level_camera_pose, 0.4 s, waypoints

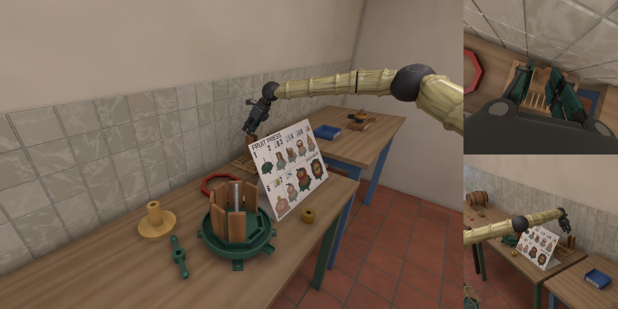R 84 379 1035, -39 86 32, 63 0 77, 31. Base. Camera 575, -1 45 89, 100 2 0
R521595509461586532563500577031 B500500500

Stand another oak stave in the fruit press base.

R522598515462586534566500575031
